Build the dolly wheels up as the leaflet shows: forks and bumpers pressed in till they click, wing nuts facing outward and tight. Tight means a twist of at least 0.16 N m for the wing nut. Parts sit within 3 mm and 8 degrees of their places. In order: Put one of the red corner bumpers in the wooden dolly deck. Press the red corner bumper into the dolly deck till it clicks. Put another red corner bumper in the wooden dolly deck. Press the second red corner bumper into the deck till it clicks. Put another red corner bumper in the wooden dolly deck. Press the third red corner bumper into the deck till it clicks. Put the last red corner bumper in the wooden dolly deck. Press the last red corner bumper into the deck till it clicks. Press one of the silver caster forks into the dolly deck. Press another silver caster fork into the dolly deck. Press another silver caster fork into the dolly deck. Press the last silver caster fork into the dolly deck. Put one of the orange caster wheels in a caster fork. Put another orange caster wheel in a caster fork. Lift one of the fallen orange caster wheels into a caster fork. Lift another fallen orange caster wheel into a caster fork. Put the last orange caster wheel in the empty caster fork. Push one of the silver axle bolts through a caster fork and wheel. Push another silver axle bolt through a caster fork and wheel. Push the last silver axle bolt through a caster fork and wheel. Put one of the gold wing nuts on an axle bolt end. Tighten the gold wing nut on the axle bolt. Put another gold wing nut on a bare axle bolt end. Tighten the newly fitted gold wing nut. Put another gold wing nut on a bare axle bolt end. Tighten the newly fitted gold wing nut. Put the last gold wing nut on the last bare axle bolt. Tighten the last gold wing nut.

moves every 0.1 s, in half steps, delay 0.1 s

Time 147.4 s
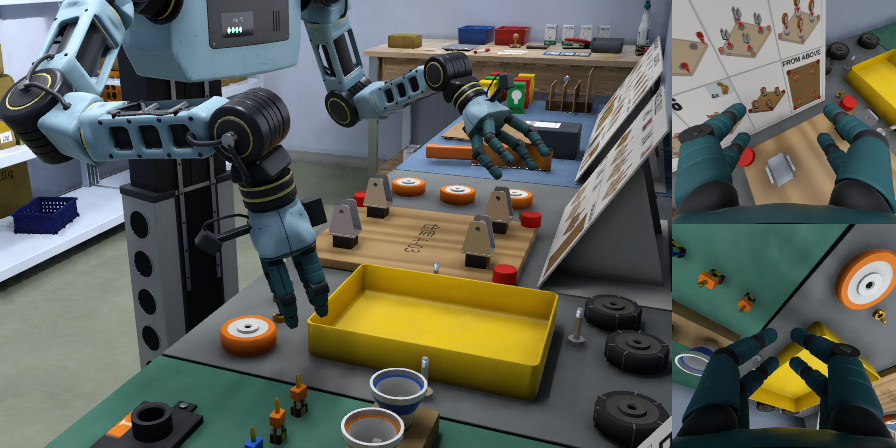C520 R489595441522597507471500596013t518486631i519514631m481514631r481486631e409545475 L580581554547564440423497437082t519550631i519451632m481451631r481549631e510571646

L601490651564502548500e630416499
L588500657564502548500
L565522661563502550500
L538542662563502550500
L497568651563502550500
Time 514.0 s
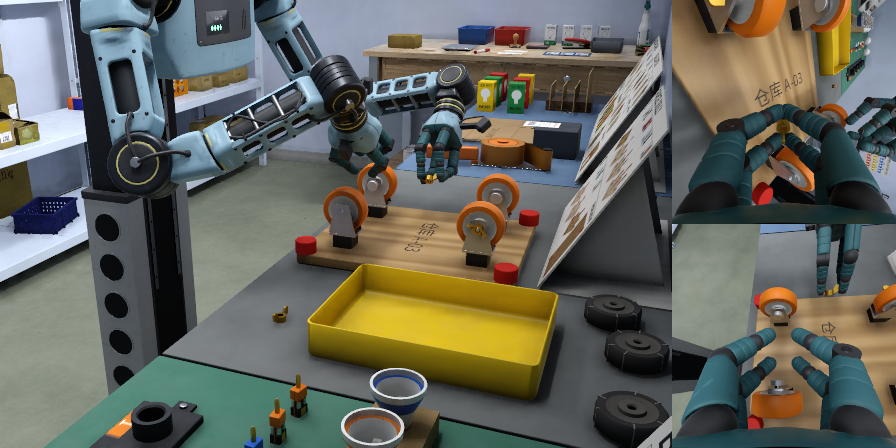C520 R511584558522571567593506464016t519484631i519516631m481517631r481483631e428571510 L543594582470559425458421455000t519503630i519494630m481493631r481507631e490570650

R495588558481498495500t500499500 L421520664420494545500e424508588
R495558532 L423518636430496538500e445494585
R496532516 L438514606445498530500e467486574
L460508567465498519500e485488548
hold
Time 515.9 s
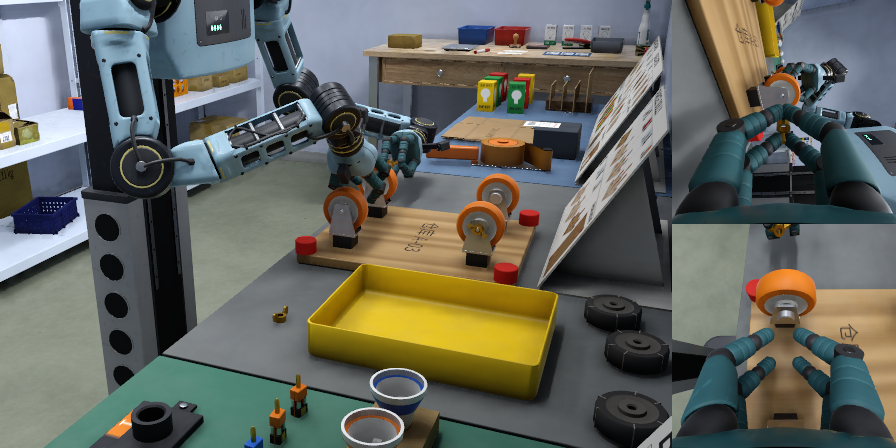C520 R511598567523577560593500464019t519482631i519517631m481517631r481483631e426573515 L528597612464504407485401501000t519503630i519494630m481493630r481507631e475571670

R521526519
R517516523
R505506521
R497502518 L498498500
R495500518
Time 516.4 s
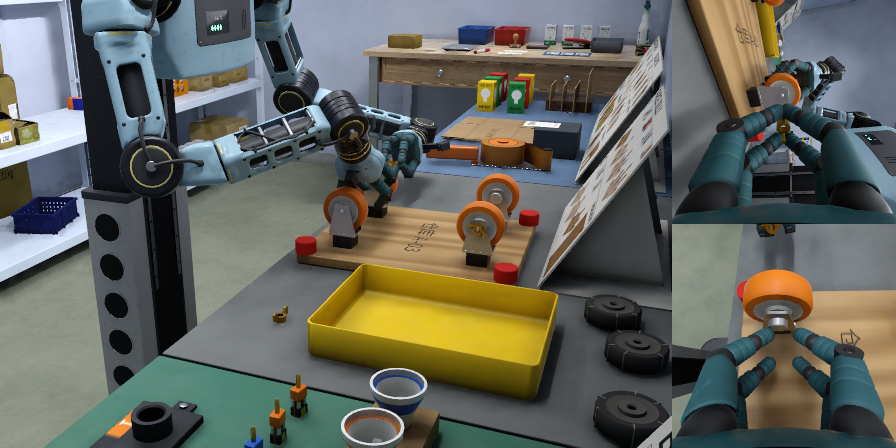C520 R514601570523577560593500464019t519482631i519517631m481517631r481483631e429574517 L528597612464504407485401501000t519504630i519494630m481493630r481507631e475571670

R497500518
R500498516
hold
R499498504
R498498502500500500500
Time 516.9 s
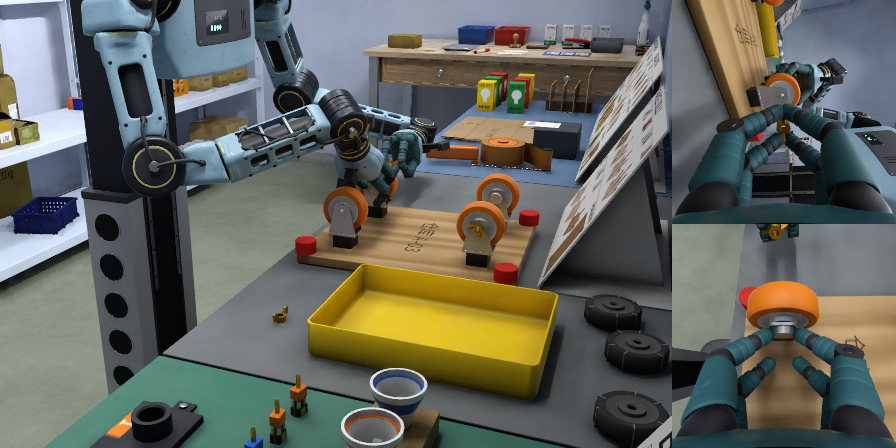C520 R514602573523577560593500463019t518482631i519518631m481517631r481483631e429574519 L528597611464504407485401501000t519504630i519494630m481493630r481507631e475571670

hold
hold
hold
Rt501501500
hold
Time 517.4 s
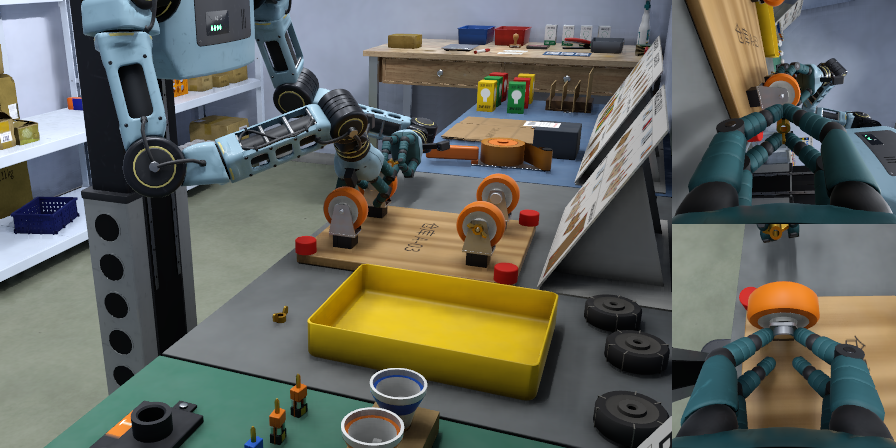C520 R514602573523577560593500463020t518482631i519518631m481517631r481483631e429574519 L528597611464504407485401501000t519503630i519494630m481493630r481507631e475571670

Ri500495500m500495500r500505500 L496498497
R499498504 L494500485
Ri500499500m500495500 L490502472500502500500
Ri500501500m500495500r500505500 L488504462
R499500506m500495500r500505500 L486504455
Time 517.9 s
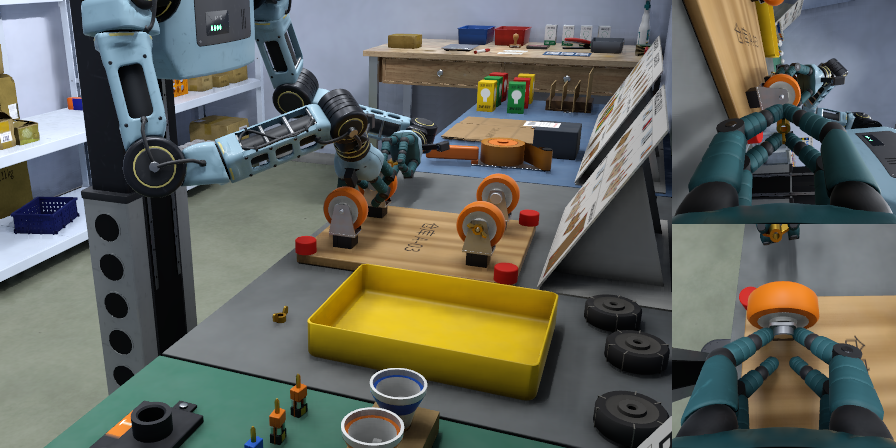C520 R514602573523577560593500463019t519482631i519517632m481513631r481487631e429574519 L527597610464505407485401501000t519504630i519494630m481493630r481507631e475571669

Rm500495500 L486502455
Rm500495500r500505500 L485504453
Rm500495500r500505500 L484504455
Rr500505500 L486504455500502500500
Rt500512495i500481492m500483491r500516491 L486504455
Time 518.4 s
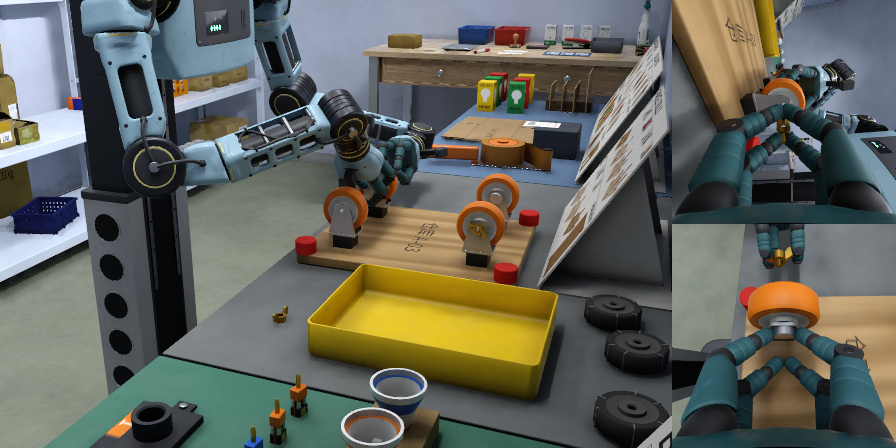C520 R514602573523577560593500463019t519483631i519518631m481507631r481493631e429574519 L525598600463505407485401501000t519503630i519494630m481493630r481507631e473573665

Rt500524488i500465480m500468477r500531478 L486504455
Rt500532481i500455467m500459463r500540464 L489502464
Rt500530482i500457469m500461465r500538466 L490500472
R501498504 L491500480
L492500485
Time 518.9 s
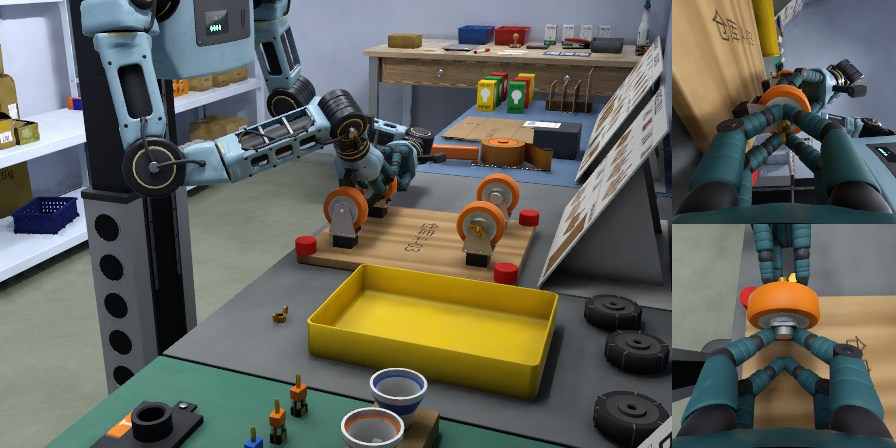C520 R514602573523577560593500463015t519485630i519515630m481505630r481495630e429574519 L523599593462504408486401501000t519503630i519494630m481493630r481507631e473574662

Rt500530483
L495498495497500493500
L496496497484502459500
L496496497468504418500
L494494497454506386500
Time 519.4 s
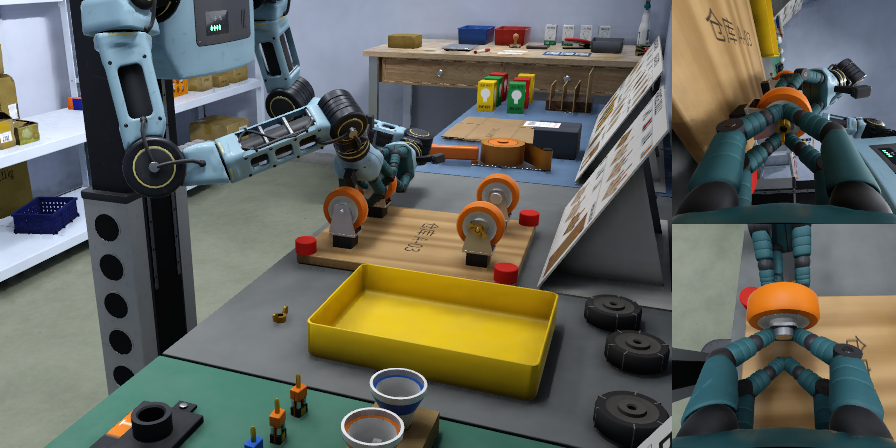C520 R514602573523577560593500463015t518484630i519515630m481505630r481496630e429574519 L522599591462505408476403505000t519503630i519494630m481492630r481507631e472574661

L494494499447506369500
L494494499444506362500
L492496499442506360500
L492496499442506360500
L492496499442508360500
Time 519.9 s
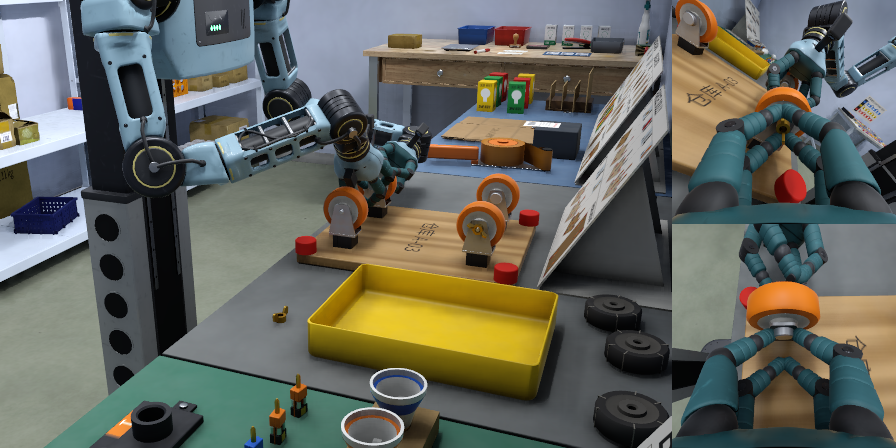C520 R514602573523577560593500463015t519484630i519515630m481505630r481496630e429574519 L521598591463505407418452530000t519503630i519493630m481492630r481507631e470575660

L492498499442508360500
L492498501445508366500
L492498499460506401500
L494498499476504442500i500514493
L497498504m500515493
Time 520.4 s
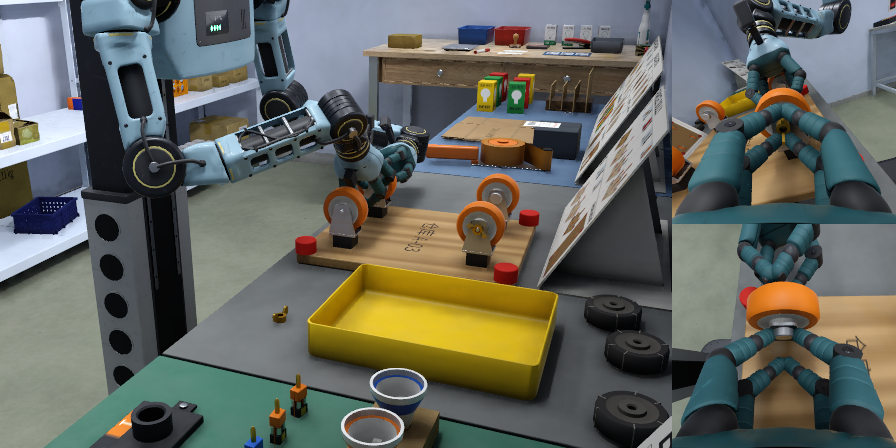C520 R514602573523577560593500463015t518484630i519515630m481505630r481496630e429574519 L520598591463505407417544536000t519503630i519493630m481493630r481507631e469575659

R500498502 L501498508
L501496508496500497500
hold
hold
L499498506
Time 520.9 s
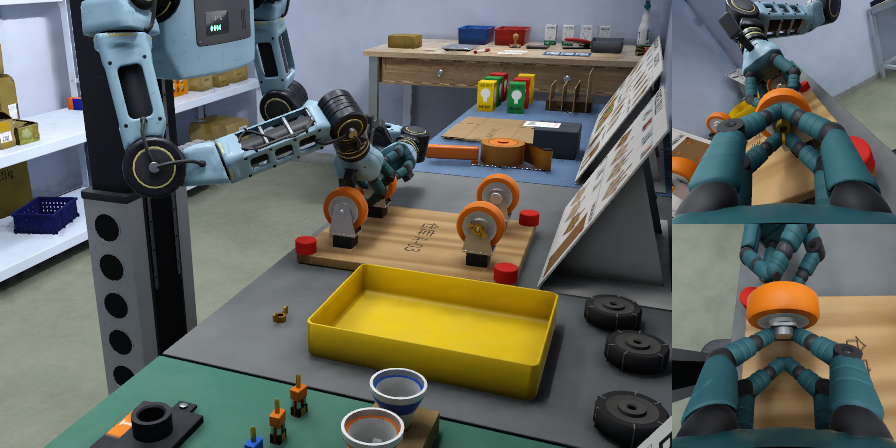C520 R514602573523577560593500463015t519484630i519515630m481505630r481496630e429574519 L521598592463505407423554534000t519503630i519494630m481493630r481507631e469575659

hold
hold
L497498504r500485492
L498498502t499500498i500506496m500507495r500492495
Lt499512501i500493500m500493500r500507499
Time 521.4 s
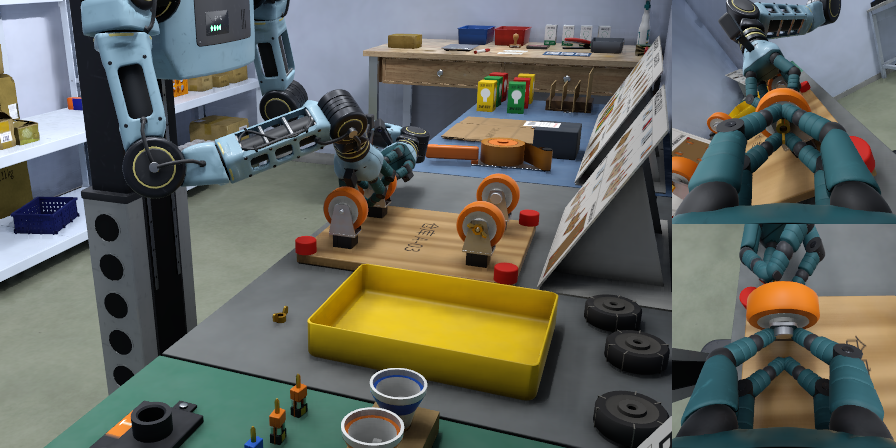C520 R514602573523577560593500463015t519484630i519515630m481505630r481496630e429574519 L521598592463505407423554534000t519503630i519493630m481493631r481507631e469575659

L498498502t499521501i500482501m500484500r500517500
Lt500520502i500480502m500482501r500518501
L500498502i500485501m500485501r500515501
L504496511502500500500i500493500m500493500r500507500
L511496518506498501500m500498500r500502500
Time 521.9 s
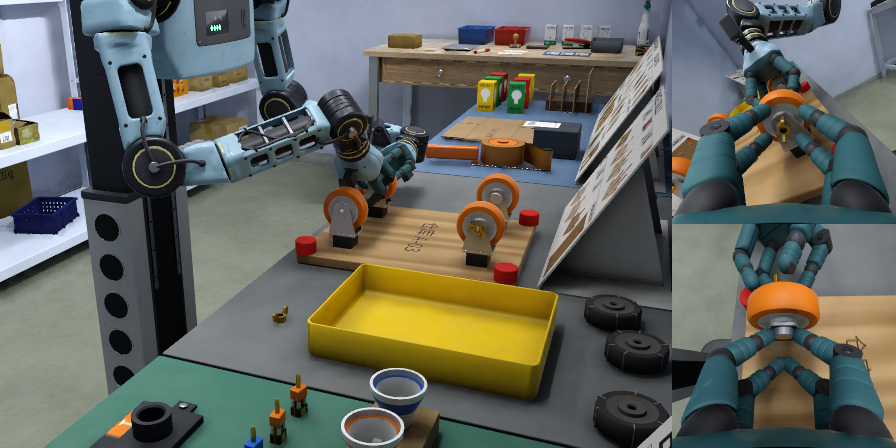C520 R514602573523577560593500463015t519485630i519515630m481505630r481496630e429574519 L520598592463504407423554533031t519524631i519477631m481477631r481523631e468575659

L520496517517494507500
L527496510528488512500
L532496503536486518500
L533498497542484518500
L535498495542482518500
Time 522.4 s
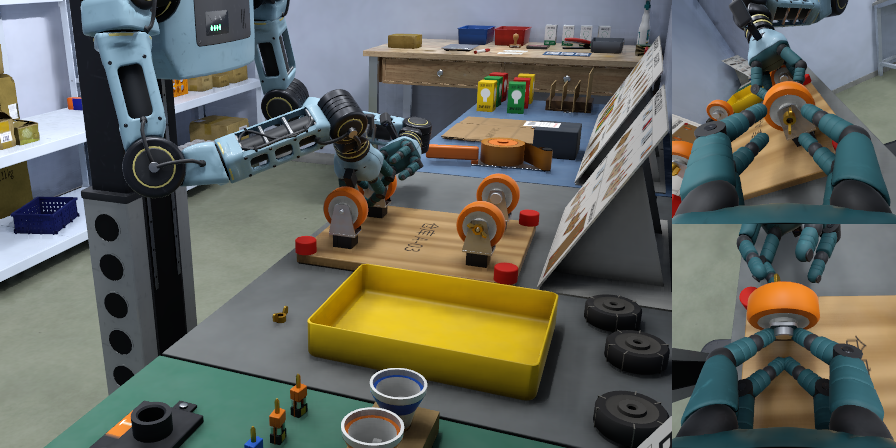C520 R514602573523577560593500463015t519485630i519515630m481505630r481496630e429574519 L525597594467516407418544537034t519525631i519475631m481475631r481525631e470574662

L535498493544482519500
L531496493540482518500
L526496488534486515500t500499500
L513498482525490510500
L500498476t500494499
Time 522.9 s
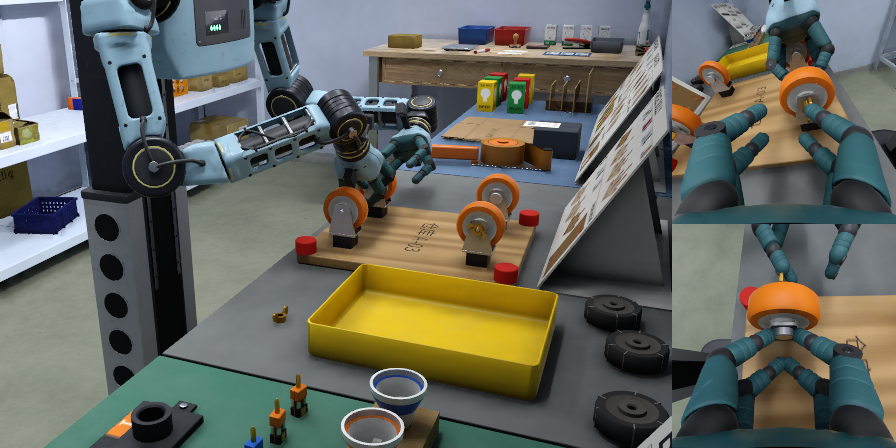C520 R514602573524577560593500463015t519485630i519515630m481505630r481496630e429574519 L531597593473535410410525537038t519529632i519475631m481475631r481525631e472573664

L479496481
L459494490t500493499
L450500497t500493500
L451510501
L469526505t500500501
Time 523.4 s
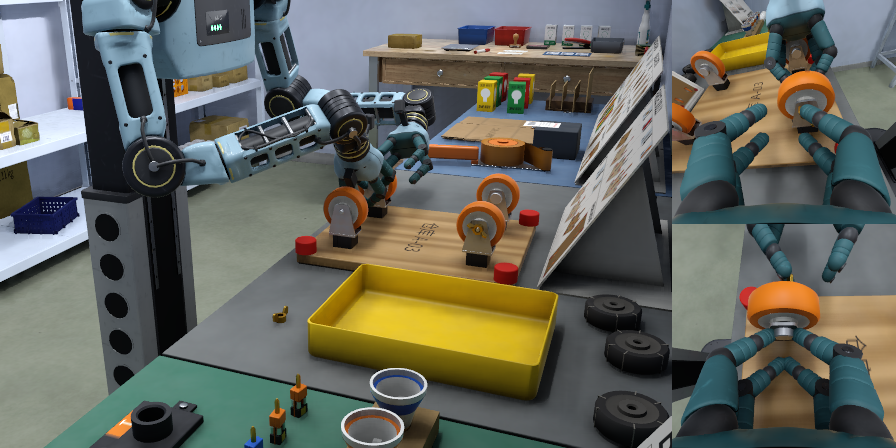C520 R514602573523577560593500463015t519485630i519515630m481505630r481496630e429574519 L528597592474540412409520537032t518523630i519475631m481475631r481525631e470574665

Rt500528485i499460472m500463469r500536470 L487536506t500503500
Rt500529484i499459471m500463468r500536469 L506542499
Rt500530483i499458469m500461465r500538467 L522540491
Ri499458469 L534530487t500501500
Ri499458469 L541518484
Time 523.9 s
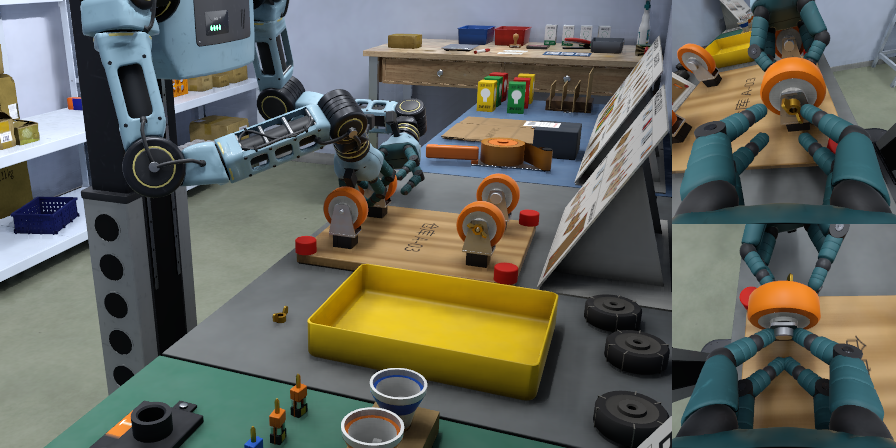C520 R514602573523577560593500463015t519485630i519515630m481505630r481495630e429574519 L526603591474540412409520536034t518525631i519475631m481475631r481525631e467574664

L539502486
L532484487t500497500
L517468494t500496500
L500458500500498500500t500495500
L483456508
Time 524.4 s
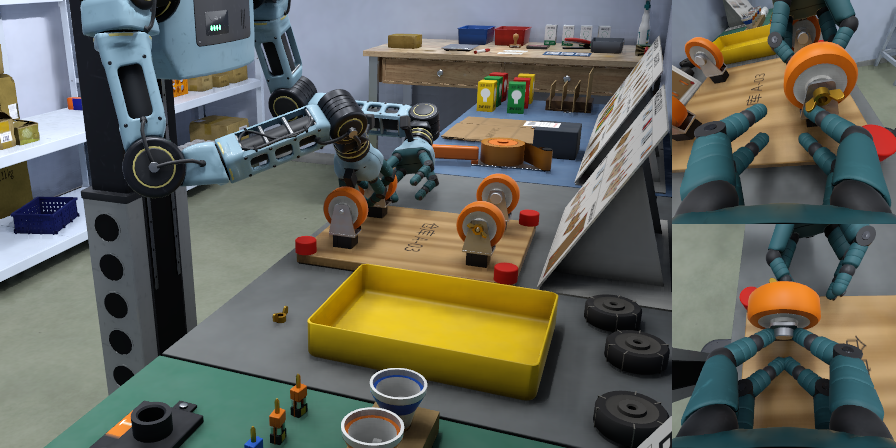C520 R514602573523577560593500463015t518485630i519515630m481505630r481496630e429574519 L532604589474540412409521536037t518528632i519475631m481475631r481525631e474574661

L468458511t501496499
L457470514
L454486513
L460506512t501503500
L470522510t500504501
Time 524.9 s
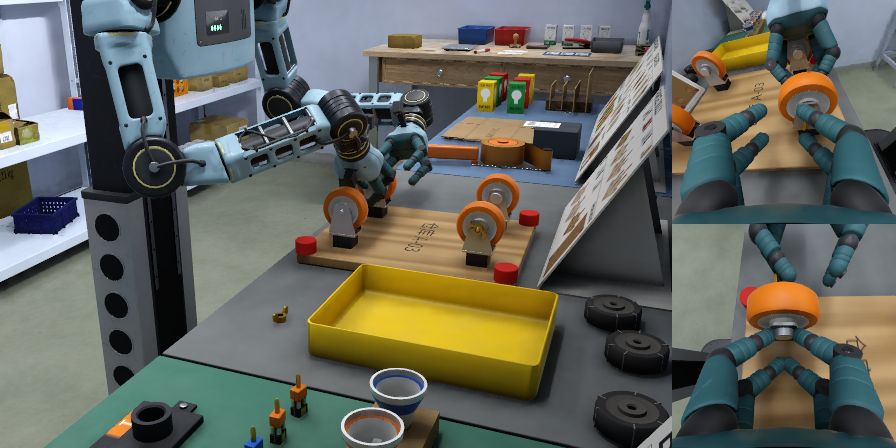C520 R514602573523577560593500463015t518485630i519515630m481505630r481496630e429574519 L527597591475540412409521535029t519520630i519475631m481475631r481525631e467574665

L487536504t500505501
L500540500t500506501
L507534497t500507501
hold
Lt499503501
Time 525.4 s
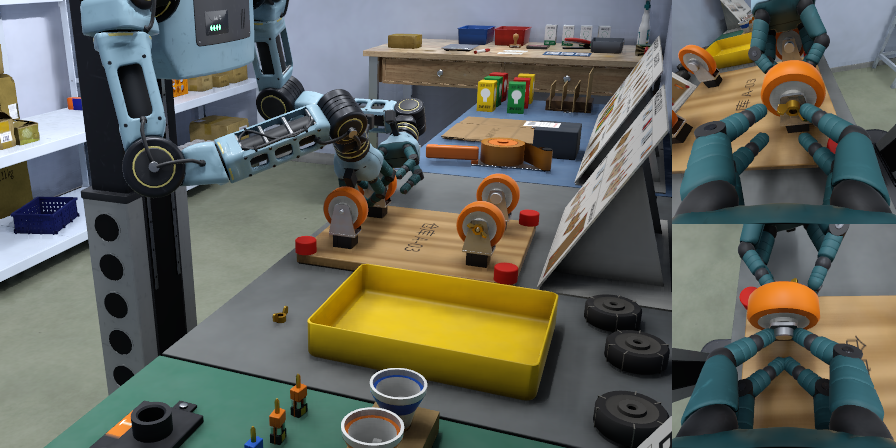C520 R514602573523577560593500463015t518485630i519515630m481505630r481496630e429574519 L525602592474540412409520536034t519525631i519475631m481475631r481525631e467574665

hold
hold
Lt499499500
Rt500528485i499460472m500463469r500536470 Lt499498500
Rt500523489i499466480m500469477r500529478
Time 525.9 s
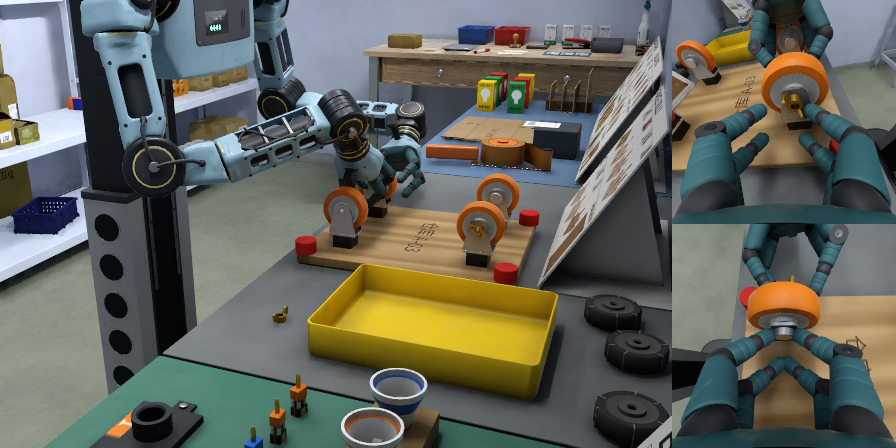C520 R514602573523577560593500463015t518485630i519515630m481505630r481496630e429574519 L525604591475540412409520536037t519528632i519475631m481475631r481525631e467574665

Rt500517493i498474487m500477485r500522486 Lt500497500
Rt500512496i498481492m500483490r500516491
Rt500510497i498485494m500487493r500512493 Lt500497499
Rt500508498i498488496m500489495r500510495 Lt500497499
Rt501507498i498490497m500491496r500508496 Lt500497499
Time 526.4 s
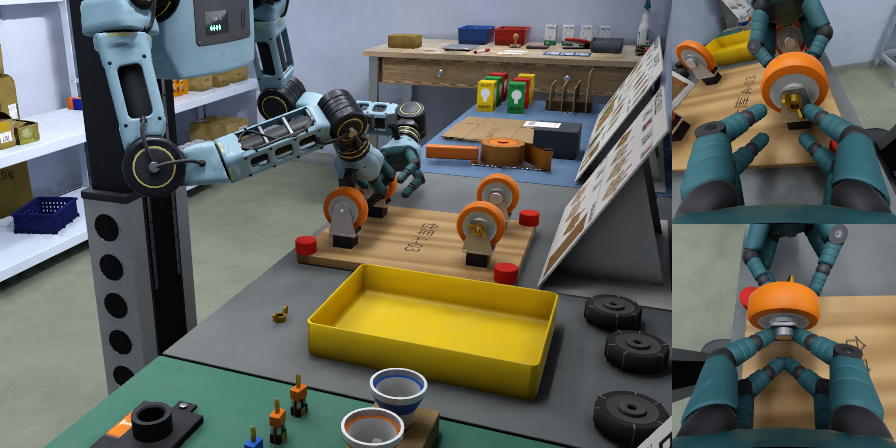C520 R514602573523577560593500463015t518484630i519515630m481505631r481494630e429574519 L525604591475540412409520536036t518527632i519475631m481475631r481525631e467574665

Rt501506499i498492498m500492497r500507497 Lt500497499
Rt501505499i498492498m500493497r500506498 Lt500496499
Ri498493498m500494497r500505498 L502500500
Ri498494498m500495497r500505498 L513508496
Rt500504499i498494498r500505498 L526514490
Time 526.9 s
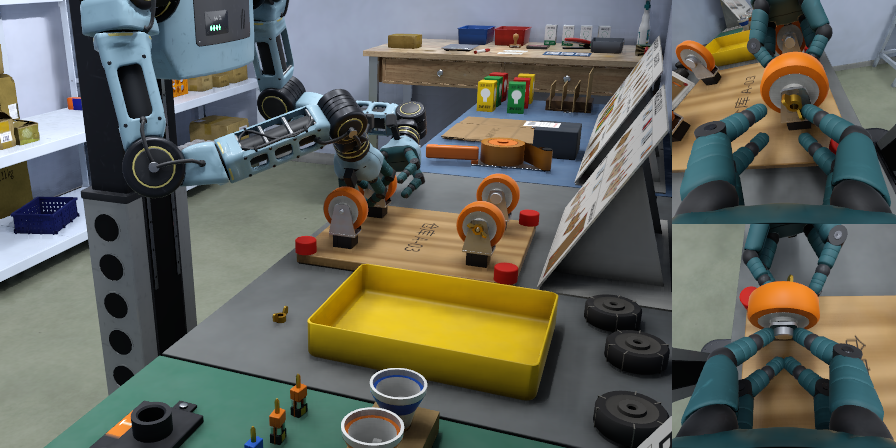C520 R514602573523577560593500463016t519484631i519516631m481506631r481493631e429574519 L525604591475540412409520536035t518526631i519475631m481475631r481525631e467574665

Ri498494498m500495498 L537512485
Ri498494498m500495498r500504498 L539502486
Ri498495498 L532484489t500496500
Ri498495499 L519470493
Ri498496499 L502460500
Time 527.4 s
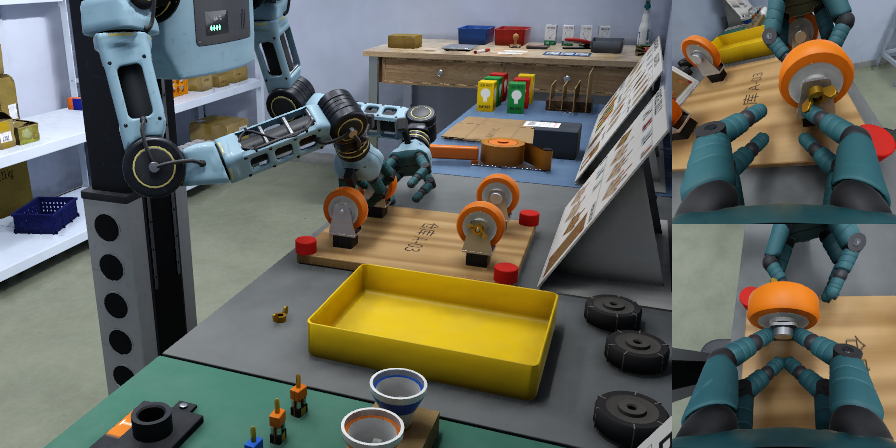C520 R514602573523577560593500463017t518483631i519516631m481506631r481493631e429574519 L532604589474540412409520536034t518525631i519475631m481475631r481525631e474574661

Ri498495499m500496498 L485456506
Ri498495499 L470460512e470502512
Ri498495499 L459468514
Ri498496499 L455484514
Ri498495498 L457502514t501503500
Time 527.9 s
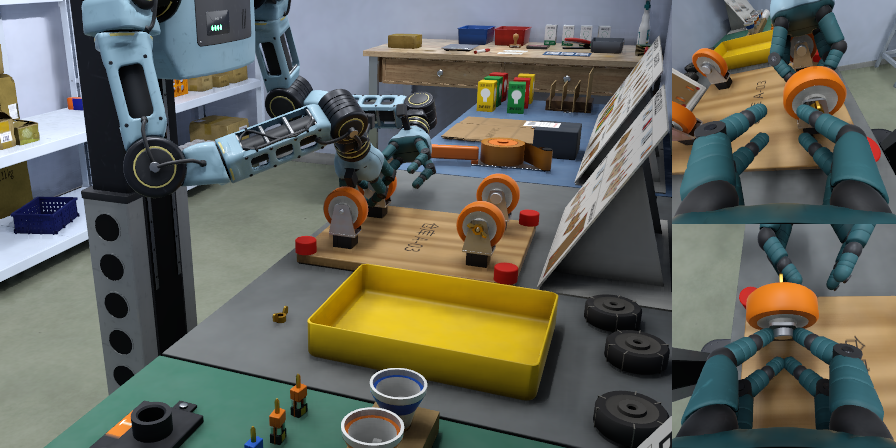C520 R514602573523577560593500464017t518483631i519516631m481506631r481493630e429574519 L530598590475540412409521535029t518520630i519475631m481475631r481525631e470574663

Ri497495498 L468520509t501505500
Ri497495498 L483534506t501506501
Ri497495498 L502542498t500507501
Ri497495499 L517544492t500507501
Ri498495499 L532536489t499505501
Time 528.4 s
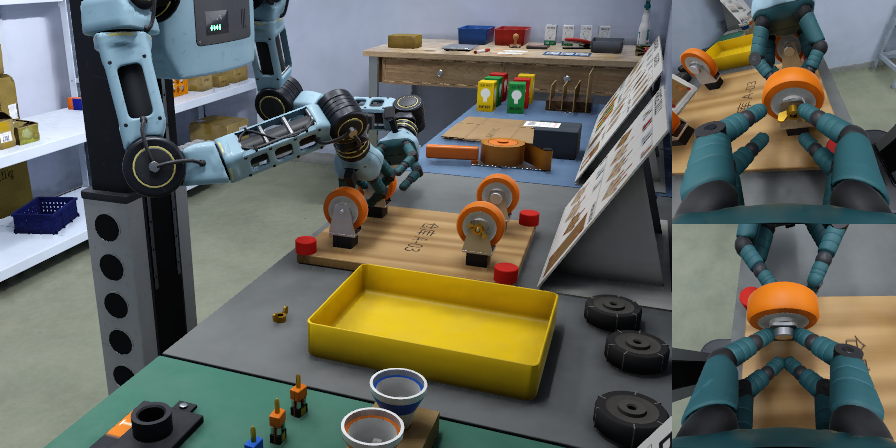C520 R514602573523577560593500463017t518484631i519517631m481506631r481493630e429574519 L525602591474540412409520536034t520524631i519475631m481475631r481525631e467574664

Ri498495499 L539524484
Ri498494499 L539504486
Ri498495498 L532488487t499497500
Ri498495499 L520470491
Ri498495498 L507460497t499494499
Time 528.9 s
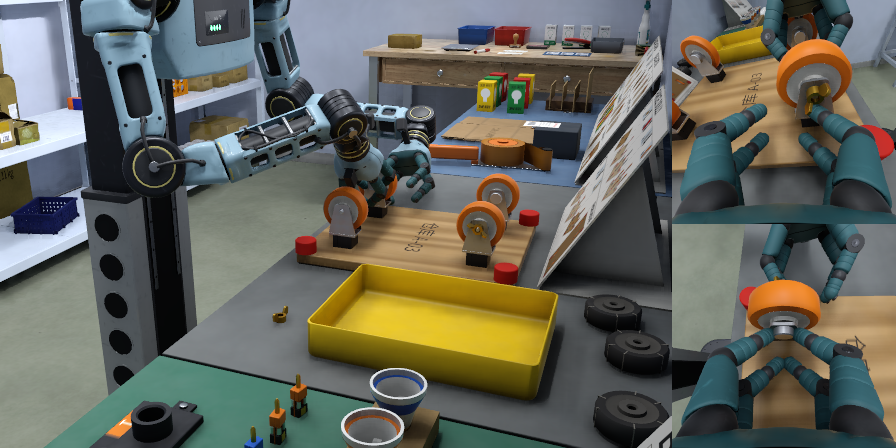C520 R514602573523577560593500463017t518484631i519516631m481506631r481493630e429574519 L531605589474540412409520536040t519531632i519475631m481475631r481525631e473574661

Ri498495499 L489456504t500492499
Ri498495499 L473454508t501493499
Ri498496499 L459464514t501496499
Ri498496499 L453476515t501499500
Ri498496499 L455498514t501502501
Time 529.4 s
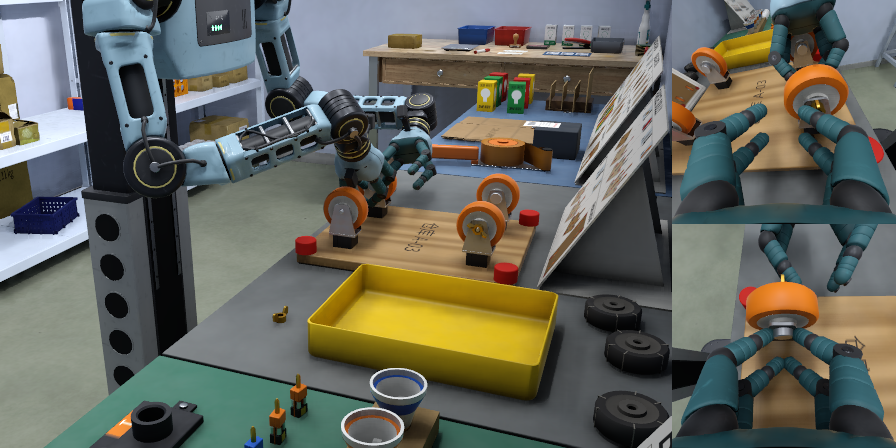C520 R514602573523577560593500464017t518483631i519516631m481506631r481493630e429574519 L530598589475540412409521535029t517520630i519475631m481475631r481525631e471574663

Ri498496499 L464516511t501505501
Ri498495498 L479532507t502507501
Ri498495498 L494538501t501508501
Ri498495498 L500534500t501508502
Ri498495499 L502522498t500507502
